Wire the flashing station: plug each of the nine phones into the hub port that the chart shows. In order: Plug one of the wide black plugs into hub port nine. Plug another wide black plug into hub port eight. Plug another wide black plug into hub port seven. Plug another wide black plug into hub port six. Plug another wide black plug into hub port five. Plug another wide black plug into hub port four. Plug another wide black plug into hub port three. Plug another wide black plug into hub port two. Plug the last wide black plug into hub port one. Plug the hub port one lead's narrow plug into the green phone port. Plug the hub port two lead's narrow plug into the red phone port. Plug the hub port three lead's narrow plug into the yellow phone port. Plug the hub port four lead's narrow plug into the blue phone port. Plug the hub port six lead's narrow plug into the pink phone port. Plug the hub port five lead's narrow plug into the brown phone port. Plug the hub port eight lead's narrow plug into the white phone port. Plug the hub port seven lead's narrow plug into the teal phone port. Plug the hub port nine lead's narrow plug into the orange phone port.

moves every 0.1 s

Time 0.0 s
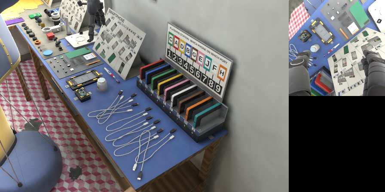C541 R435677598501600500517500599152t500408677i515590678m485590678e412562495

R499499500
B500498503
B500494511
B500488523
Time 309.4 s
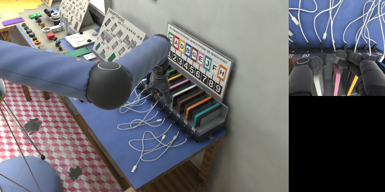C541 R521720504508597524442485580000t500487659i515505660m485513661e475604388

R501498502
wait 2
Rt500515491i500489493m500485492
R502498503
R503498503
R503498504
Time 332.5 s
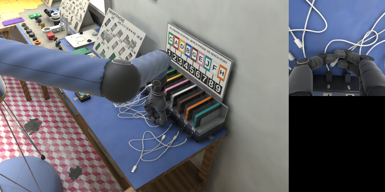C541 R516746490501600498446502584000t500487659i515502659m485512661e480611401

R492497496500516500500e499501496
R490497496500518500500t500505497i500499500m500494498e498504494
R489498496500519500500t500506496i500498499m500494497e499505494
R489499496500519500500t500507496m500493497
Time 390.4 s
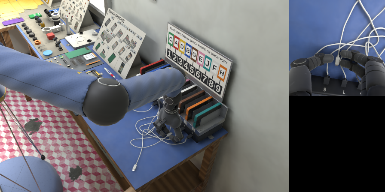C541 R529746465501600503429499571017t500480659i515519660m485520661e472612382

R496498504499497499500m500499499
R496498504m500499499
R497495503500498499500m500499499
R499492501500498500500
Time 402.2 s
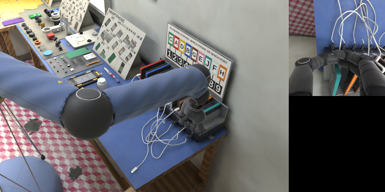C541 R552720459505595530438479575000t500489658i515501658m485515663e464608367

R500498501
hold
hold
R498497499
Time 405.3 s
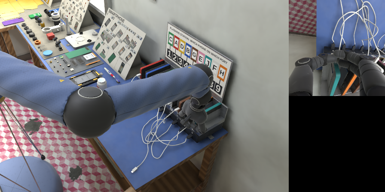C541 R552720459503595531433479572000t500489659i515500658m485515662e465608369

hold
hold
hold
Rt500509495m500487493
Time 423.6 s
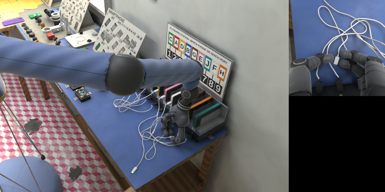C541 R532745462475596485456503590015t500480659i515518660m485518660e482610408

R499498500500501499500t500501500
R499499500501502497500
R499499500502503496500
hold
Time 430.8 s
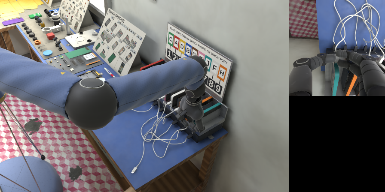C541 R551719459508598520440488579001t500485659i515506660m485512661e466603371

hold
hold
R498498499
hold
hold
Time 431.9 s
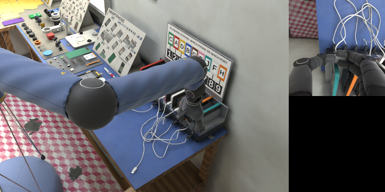C541 R551719459508598520440488579001t500486659i515506660m485512661e466604371

R500499502
hold
R499499501
hold
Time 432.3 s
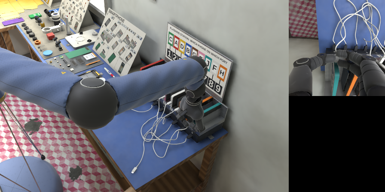C541 R551719459508598520440488579001t500486659i515506660m485512661e466604372

hold
Rt500511494i500491495m500490494
R500498501t500513492i500489494m500488493
Rt500514492m500487493
R501498502i500489493
hold
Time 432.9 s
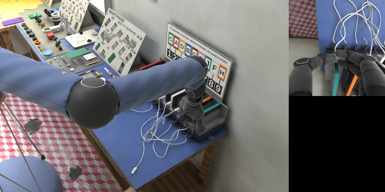C541 R552719459508598520440488579000t500486659i515505660m485513661e467604372

Rt500514491i500489493
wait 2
Rt500515491i500488493m500486492
R500499501
R501499502
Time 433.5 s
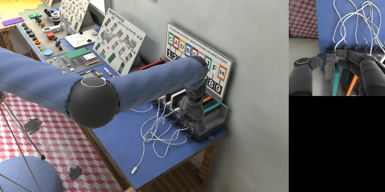C541 R552719460508598520440488579000t500486659i515505661m485513662e467604372

R502498502t500515490i500488492
R502498503
R502499503
R502498503
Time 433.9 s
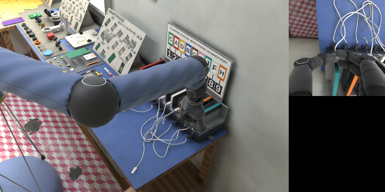C541 R552719460508598520440488579000t500486659i515505661m485513662e467604373

hold
hold
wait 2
R502498503
R502498504
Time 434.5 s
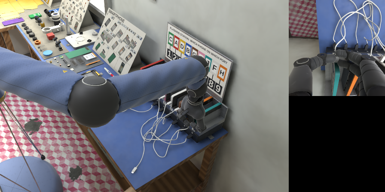C541 R553719460508598520440488579000t500486659i515505661m485513662e467604373

R503498504
R502498503500499500500e504497507
R502498503
hold
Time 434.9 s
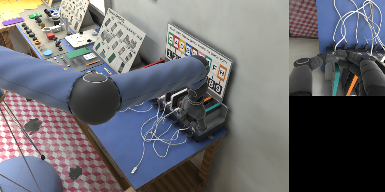C541 R553719460507598520440488579000t500486659i515505661m485513662e468602374

hold
R500498502t500514491i500489493
R499498501t500508495i500497496m500492495
Rt500500498i500507498m500500497
R499498501t500495500i500511499m500504498
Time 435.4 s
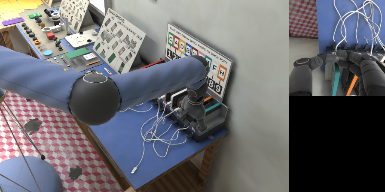C541 R553719460508598520440488579001t500486659i515507661m485513661e468603374

Ri500510499m500505499
Rt500495501m500505500
R498497500t500498500i500503500
Ri500500501m500501500
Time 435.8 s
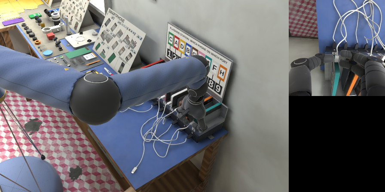C541 R553719461507598520440488579014t500481659i515518660m485518660e468603374

hold
Rt500501500m500499500
hold
Re501509500
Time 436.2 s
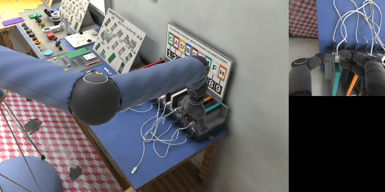C541 R553719460507598520440488579013t500482658i515517660m485517660e468603374

Re501513500
Re501514500
Re501514500
hold
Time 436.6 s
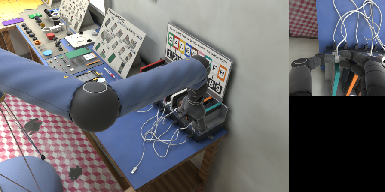C541 R553720460507598520440488579013t500482658i515517660m485517660e467608373

hold
hold
hold
hold
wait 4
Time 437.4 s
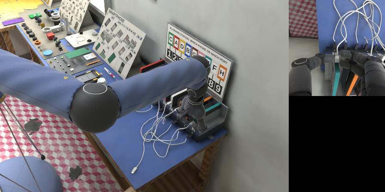C541 R553719460507598520440488579013t500482658i515517660m485517660e467608373

R491487495t500498500i500502499m500501500
R482477488500502500500
R471480481497510502500i500501500
R463492477493520504500m500501500
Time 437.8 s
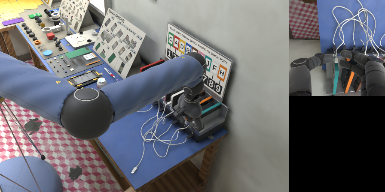C541 R547714456508598519445489582016t500480658i515518660m485518660e463607366

R460500475490527506500
R461504475489532507500
R466505478491534506500
R471505482495535504500
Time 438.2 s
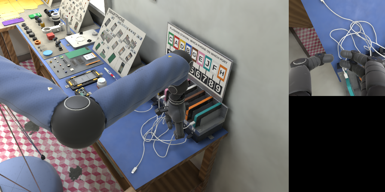C541 R532715445506600503485498599016t500480658i515518660m485519660e459609361

R473506483498536503500
R475507484499535502500
R476507485499535501500
R476507486500536501500
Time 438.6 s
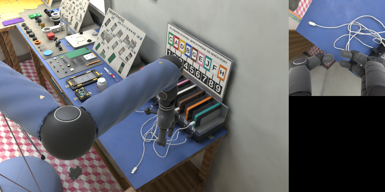C541 R521718438504600499537500593016t500480658i515518660m485519660e455611355

R476508487500536501500
R476509486500536501500
R477510486500535500500
R477510486500535500500
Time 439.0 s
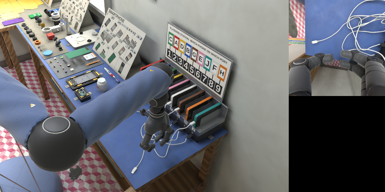C541 R512723432503600498578499562016t500480658i515518660m485519660e449613348

R476511486500535501500
R477512487500536501500
R477513488500535500500
R478514488500535500500
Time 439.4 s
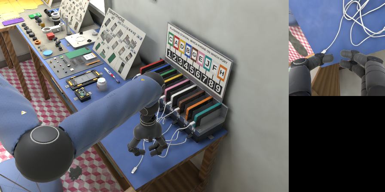C541 R504727427501600497598500522016t500480658i515518660m485519660e444614343

R478516487500535500500
R481517489500533500500
R487511493500521500500
R494504498
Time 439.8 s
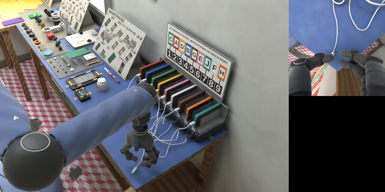C541 R496735421500600496596499472016t500480658i515518660m485519660e440615339

R497500500500502500500
R498500500
R498500499500501499500
R498500499500501499500
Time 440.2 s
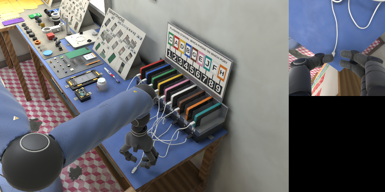C541 R495736421500600496595499470016t500480658i515518660m485519660e439615339

R498500500500502500500
R498500500
R498500500500501500500
R498500500500501499500
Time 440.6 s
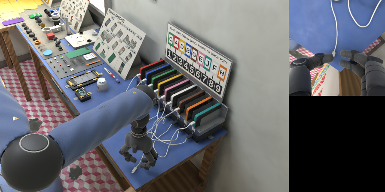C541 R495737421500600496595499468016t500480658i515518660m485519660e439615339

R498500500500502499500
R498500500
R498500500500501500500
R498500500500501500500
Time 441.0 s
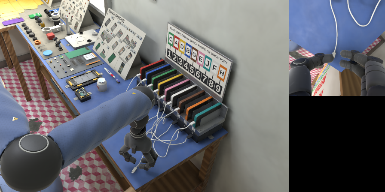C541 R494737421500600496594498466016t500480658i515518660m485519660e439615339

R498501500500502499500
hold
R498500499500501500500
R498500499500501500500
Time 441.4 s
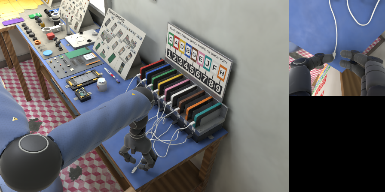C541 R494738421501600496593498464016t500480658i515518660m485519660e439615339

R498501500500502500500
hold
R498500500500501500500
R498500500500501499500
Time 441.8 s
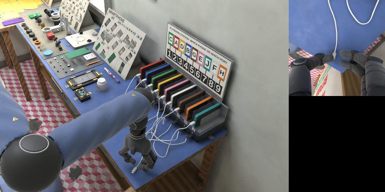C541 R494739420501600496593498462016t500480658i515518660m485519660e439615339

R498501500500502499500e499500500
R498501500e500500500
R498500499500501500500e500501500
R498500499500501500500e499501499
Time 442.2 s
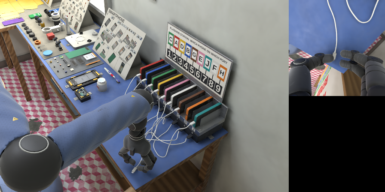C541 R493740420501600496592497460016t500480658i515518660m485519660e439615338

Re499500499
R498499500500501500500e500500500
Re500500500
Re500500500
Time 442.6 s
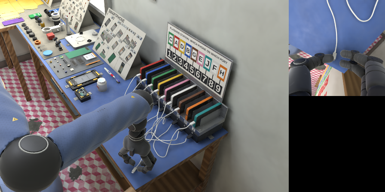C541 R493740420501600496591498459016t500480658i515518660m485519660e439615338

Re499500499
Re500501500
Re500501500
Re500500500
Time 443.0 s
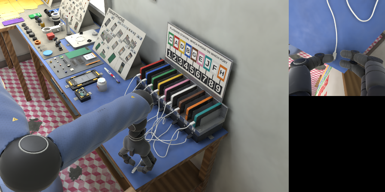C541 R493741420501600496591498459016t500480658i515518660m485519660e439615338

hold
hold
R496503501500497500500
R493507502500495500500
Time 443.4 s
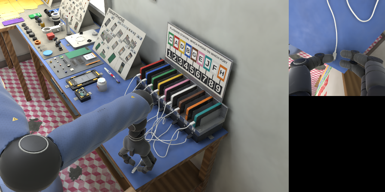C541 R493741420501600496592498460016t500480658i515518660m485519660e439615338

R494509502500496500500
R497509501
R499507501
R499504500
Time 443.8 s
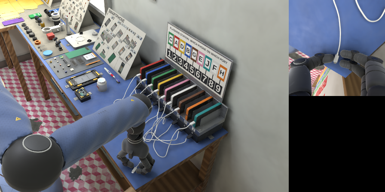C541 R492745420501600496593498464016t500480658i515518660m485519660e440616339

R499502500
hold
hold
hold
Rt500505500i500495500m500495500
